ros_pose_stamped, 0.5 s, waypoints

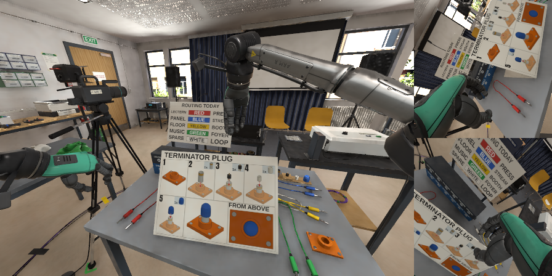R 557 56 364, -23 -4 -97, 96 17 -23, 32, tips 15 24 125, 21 70 125, 4 70 125, -12 71 122, -28 73 109. L 378 433 228, 34 18 -92, -79 58 -18, 30, tips 15 -24 124, 23 -69 125, 6 -69 125, -10 -40 66, -21 -39 59. Base. Head 14 17. Camera 134 23 507, 90 23 -38, 24 -97 -2
right_pose: {position: {x: 0.5568, y: 0.0562, z: 0.3636}, orientation: {x: -0.638, y: -0.761, z: 0.088, w: 0.074}}
right_gripper: {position: 0.0316}
right_thumb: {thumb_x: 0.0150, thumb_y: 0.0235, thumb_z: 0.1245}
right_index: {index_x: 0.0209, index_y: 0.0702, index_z: 0.1254}
right_middle: {middle_x: 0.0041, middle_y: 0.0700, middle_z: 0.1248}
right_ring: {ring_x: -0.0124, ring_y: 0.0711, ring_z: 0.1217}
right_little: {little_x: -0.0277, little_y: 0.0733, little_z: 0.1094}
left_pose: {position: {x: 0.3782, y: 0.4329, z: 0.2283}, orientation: {x: -0.456, y: 0.868, z: 0.000, w: 0.195}}
left_gripper: {position: 0.0301}
left_thumb: {thumb_x: 0.0150, thumb_y: -0.0243, thumb_z: 0.1240}
left_index: {index_x: 0.0233, index_y: -0.0693, index_z: 0.1251}
left_middle: {middle_x: 0.0061, middle_y: -0.0695, middle_z: 0.1249}
left_ring: {ring_x: -0.0099, ring_y: -0.0403, ring_z: 0.0659}
left_little: {little_x: -0.0209, little_y: -0.0389, little_z: 0.0595}
base: {forward: 0.0000, left: 0.0000, turn_left: 0.000}
head: {pan: 0.243, tilt: 0.296}

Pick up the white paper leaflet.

right_pose: {position: {x: 0.5777, y: 0.1081, z: 0.3041}, orientation: {x: -0.625, y: -0.770, z: 0.100, w: 0.081}}
right_gripper: {position: 0.0317}
right_thumb: {thumb_x: 0.0146, thumb_y: 0.0234, thumb_z: 0.1239}
right_index: {index_x: 0.0209, index_y: 0.0704, index_z: 0.1254}
right_middle: {middle_x: 0.0041, middle_y: 0.0702, middle_z: 0.1249}
right_ring: {ring_x: -0.0125, ring_y: 0.0718, ring_z: 0.1218}
right_little: {little_x: -0.0276, little_y: 0.0734, little_z: 0.1094}
left_pose: {position: {x: 0.3779, y: 0.4328, z: 0.2284}, orientation: {x: -0.456, y: 0.868, z: 0.000, w: 0.195}}
left_gripper: {position: 0.0302}
left_thumb: {thumb_x: 0.0152, thumb_y: -0.0242, thumb_z: 0.1240}
left_index: {index_x: 0.0233, index_y: -0.0695, index_z: 0.1252}
left_middle: {middle_x: 0.0060, middle_y: -0.0696, middle_z: 0.1249}
left_ring: {ring_x: -0.0099, ring_y: -0.0403, ring_z: 0.0656}
left_little: {little_x: -0.0205, little_y: -0.0386, little_z: 0.0598}
